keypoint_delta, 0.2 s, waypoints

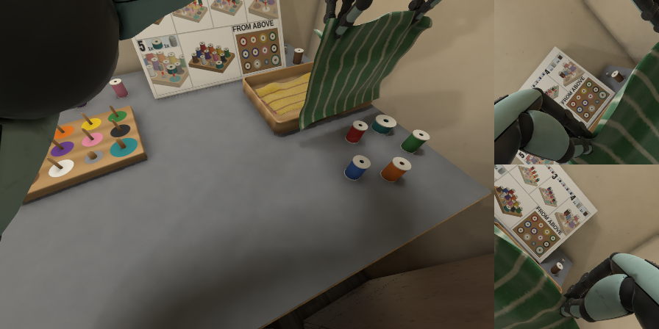R 284 99 395, -8 98 20, -39 -21 89, 0, tips 13 34 106, 18 43 106, 3 39 105. L 134 99 330, -5 98 20, 25 21 -95, 0, tips 11 -32 105, 18 -41 105, 3 -41 105. Base. Head 0 28. Camera 314, 0 80 60, 100 0 0

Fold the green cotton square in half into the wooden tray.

R497513506502502496502502496t506542473i497474484m502488492 L498514507499501495499502495t507460475i496527483m502513492 B500500500
